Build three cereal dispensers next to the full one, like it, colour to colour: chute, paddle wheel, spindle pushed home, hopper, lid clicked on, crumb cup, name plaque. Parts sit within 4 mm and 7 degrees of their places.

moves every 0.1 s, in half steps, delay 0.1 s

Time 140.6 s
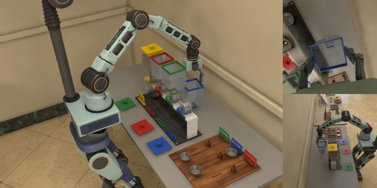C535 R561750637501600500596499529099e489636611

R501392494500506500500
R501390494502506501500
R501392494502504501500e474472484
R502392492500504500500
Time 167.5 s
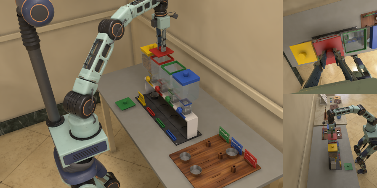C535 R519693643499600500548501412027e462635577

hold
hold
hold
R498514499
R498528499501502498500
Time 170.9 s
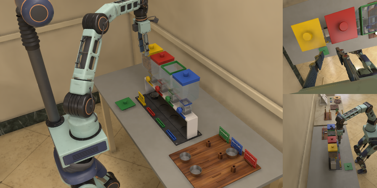C535 R490702650501600500546500411049e444625575

R460596508
R459596510500498500500
R459594510e483516525
R456598511
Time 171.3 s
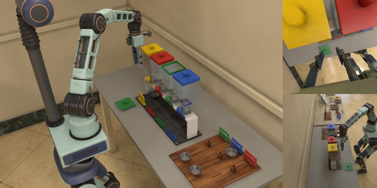C535 R480723652501600500547499412049e441627579

R459598510500498500500
R459596510
R458598512502498501500
R459594510
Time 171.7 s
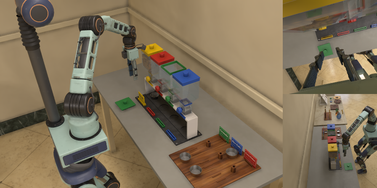C535 R471745654501600499548499412049e439633586

R460596508502498501500
R457596509502498501505
R459592510
R460590511501498503500
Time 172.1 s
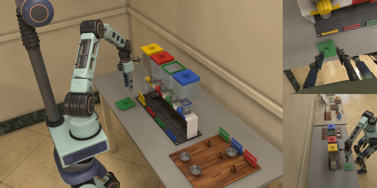C535 R462766656500600500549500413054e437642594

R469572508
R479550505
R487524502
hold
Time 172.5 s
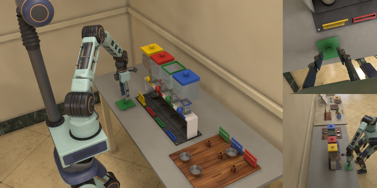C535 R456780658499600500549500413054e436649598

hold
hold
R502520501500498500500
R500540500
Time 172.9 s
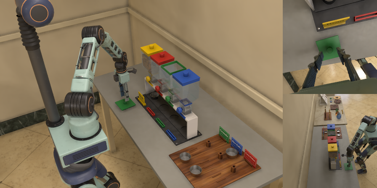C535 R455782658499600500550501413054e436650599

R500546500
R500538500
R500522500
hold
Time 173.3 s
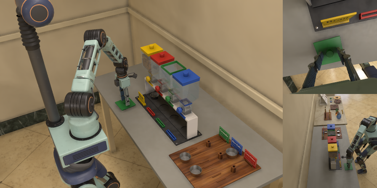C535 R455790658499600500550500413054e437655602

hold
R500500500500500500460
R500500500500500500460
R500500500500500500460
R500500500500500500460
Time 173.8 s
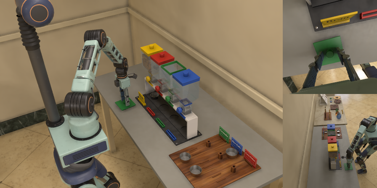C535 R455790658499600500550501413041e437655602

R500500500500500500466
hold
hold
hold
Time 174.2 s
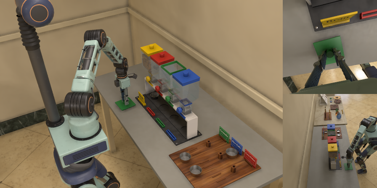C535 R455790658499600500550501413027e437655602

hold
hold
R504476497
R509448496
R518422491
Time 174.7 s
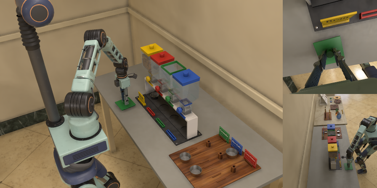C535 R456787658499600500550501413027e437651600

R526408484
R529400484501500503500
R530398482
R532400483
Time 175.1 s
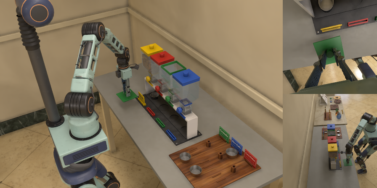C535 R461766655498600502550502413027e439638590

R531400484
R529400484499500502500
R530400482
R532400483
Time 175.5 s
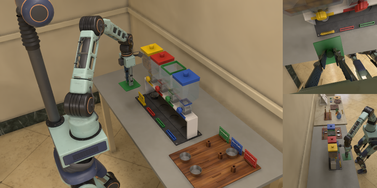C535 R468744651497600502550503414027e440627579

R531400484e497470467
R531398484e497474467
R530400482499500502500e501478469
R532402483
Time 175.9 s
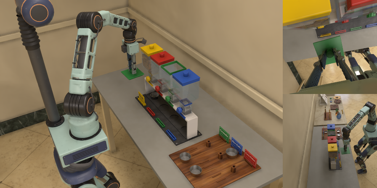C535 R475722647497600502550503414027e440621571

R533398484
R535402480
R539408477500502500500
R553416471
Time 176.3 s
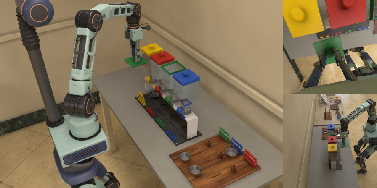C535 R482700643497600502550503414027e441618566

R566426465
R577446457
R586464452500502500500
R591482451
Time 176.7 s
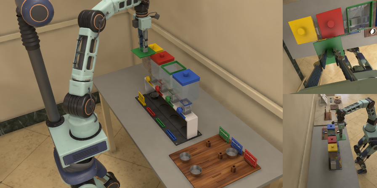C535 R497685634497600502549503413027e447618563

R594494450499502497500
R595504448497504496500
R592512449497504496500
R586522452499504497500
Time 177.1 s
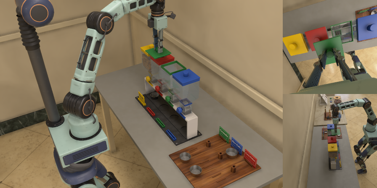C535 R518684623498600501547502412027e457622563

R577532457499504497500
R551538472
R524536488499502497500
R506522497
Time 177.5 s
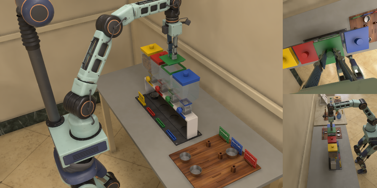C535 R532692615498600501545501411027e462625563

R500508500
hold
hold
R500514500
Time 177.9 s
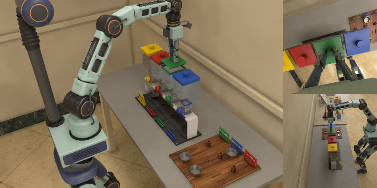C535 R533694615499600500545501411027e462624563

R498526499
R498526499
R499516502
R499514502
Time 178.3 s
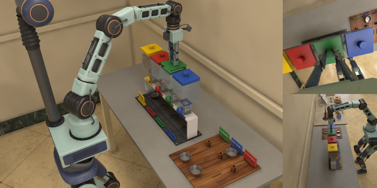C535 R532699615499600500545501411027e462624563

R500516500
R500520500
R500524500
R500534500
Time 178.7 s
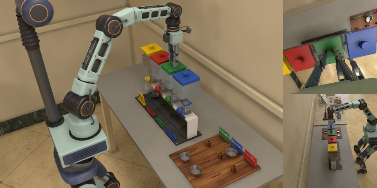C535 R532701615500600501545501411027e462624563

R500544500
R500544500
hold
hold
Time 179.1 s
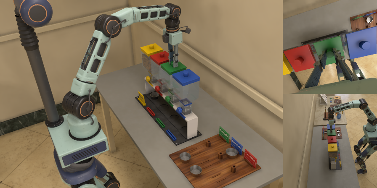C535 R532701615501600502545501411027e462624563

R500532500
R502522501
R500512500
R500504500497500501517
R500502500
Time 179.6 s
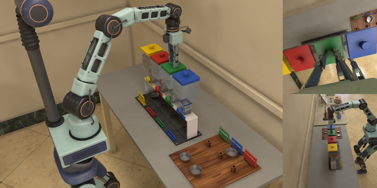C535 R532701615500600501545501411027e462624563

hold
hold
R502498501
R502478501
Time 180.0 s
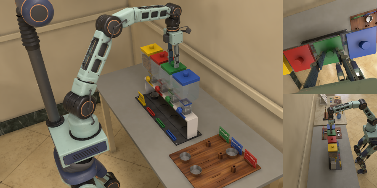C535 R532701615500600500545501411044e462624563

R505456498501500498500
R525446495506500489500
R549448492511502479500
R565468475515506472500
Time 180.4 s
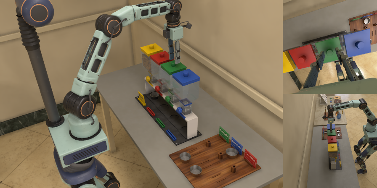C535 R536692615505600503545501411044e461622560

R571490456514508469505
R573504443510508467500
R570510440510508464511e468472467
R572512436510508464500e469476468
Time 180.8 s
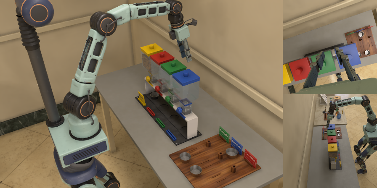C535 R552690605529595512540499408044e455616552

R569512432510506464517e478480468
R571516424507506465500
R568522423506504467508
R562530420505504469500
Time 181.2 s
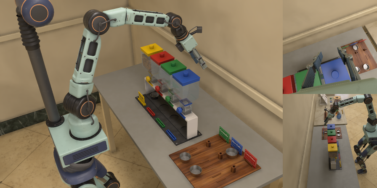C535 R567693590553583516534496406063e452613546

R557540417506506471505
R546552420503504477500
R535564426502504483500
R521578434500504491500
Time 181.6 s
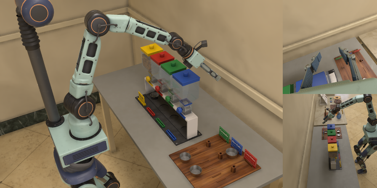C535 R579702572568571516530492405072e456613541

R509588444
R503596452500502500500
R502596454501504503500
R501596455
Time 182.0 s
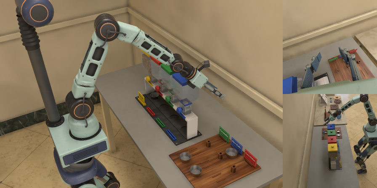C535 R581722560570569515528492404072e468617535

R500596457501502503500
R503594456
R504596457504502502506
R505598455504504502500
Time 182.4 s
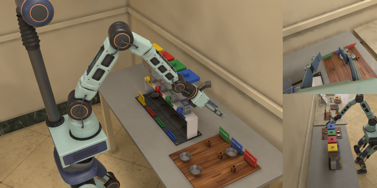C535 R582743551570570514526493404072e482626527

R508596455504504500500
R512596456506504497500
R516592456507504495500
R519588456505504494500
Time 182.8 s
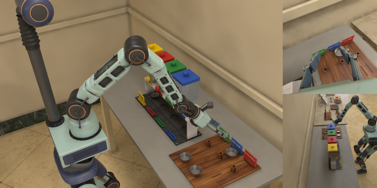C535 R584764541571569515523497403078e496641517

R520584458506504492500
R515566467505504494500
R510546476505504496500
R506522488
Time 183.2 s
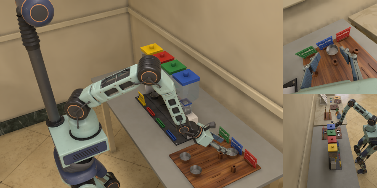C535 R588781533575565515520500402078e504655510

R502506496
hold
hold
R511510501
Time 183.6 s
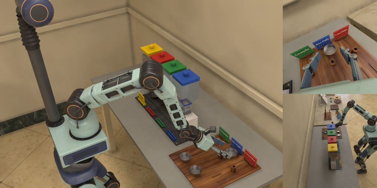C535 R588782532575564515519501402078e504656509

R523518503
R529522506
R526522507
R522520505498500499500
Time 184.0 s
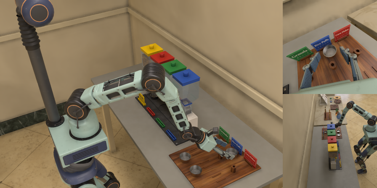C535 R593786533575564515519501402078e507662510

R519516503
R511510501
hold
hold
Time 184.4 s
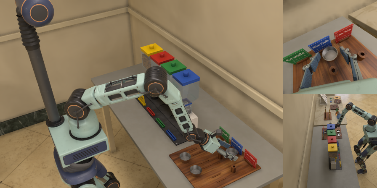C535 R597789533575564515519500402078e508665511

R500498500500500500475
hold
hold
hold
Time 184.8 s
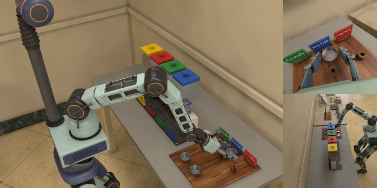C535 R597789533575564515519500402058e508664511

hold
hold
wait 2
Re499504481
Re497512453
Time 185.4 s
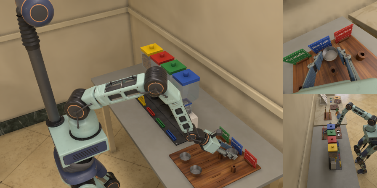C535 R597789533575564515519500402056e508665510

R500502500e495518436
Re492522433
Re490524434
R499502502e489528435
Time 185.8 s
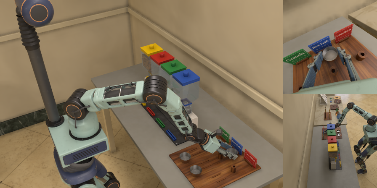C535 R597789533575564514519500402056e506669496

Re488534437
Re485538438
R497494501e485530447
R494474503502500501500e484494469
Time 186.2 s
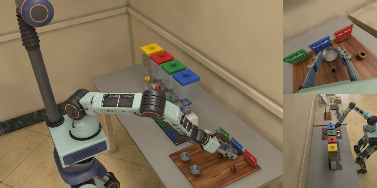C535 R596788533575565514519500402056e503676484

R487448504504502500500
R468426510505506498500
R452414513507510499500
R445410519510512498500e463422497
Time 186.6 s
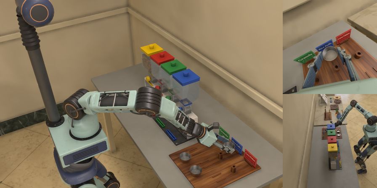C535 R590774535576564514515504401056e498662482

R444412520511514497500e462430496
R444410520509514496500e461428502
R449410523510512494500e458428507
R453406525511510492500e454432510
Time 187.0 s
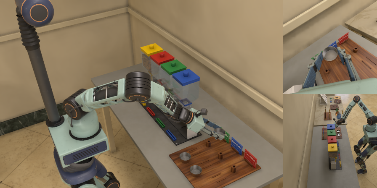C535 R577754540579560511505511401056e489647483

R457406525509508491500e452434513
R463404528508508489500e452436518
R465402532509506487500e450442521
R468402535512504486500e447444520
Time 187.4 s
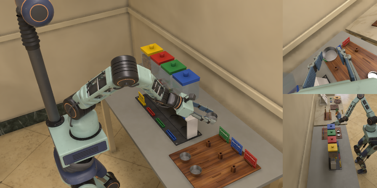C535 R568733546584553510501517402056e478632486

R471402534513504484500e446448521
R473402538513504484500e446452521
R475402539513502484500
R477402540514502482500
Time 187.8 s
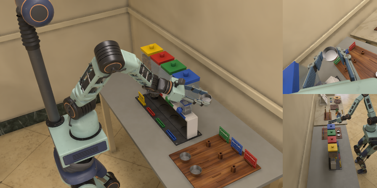C535 R562712554590542513501527404056e466621491

R477404544514500482500e448464527
R477410553516500483500e454470523
R473416560516498486500e460476524
R466426570517496489500e467480524
